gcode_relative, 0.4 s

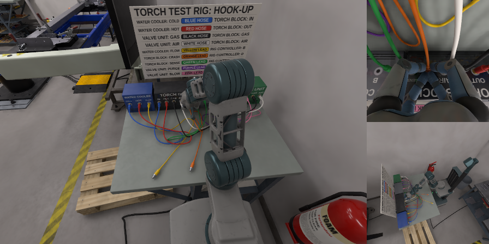R 707 53 82, 68 0 -74, 52 71 48, 7, tips 0 -18 156, 19 0 157, 0 8 151, -9 0 151. Base. Head -6 49. Camera 17 155 687, 66 -7 -75, -10 -100 0

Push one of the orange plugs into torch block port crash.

G91 G1 X-14.2 Y0.3 Z14.8 A0.0 B0.3 C0.2 S16.2
M100 (thumb) 0.0 -17.3 7.9
M100 (index) 25.4 0.0 13.4
M100 (middle) 0.0 17.2 10.0
M100 (ring) -17.2 0.0 10.0
M100 (base) 0.3 0.0 0.0
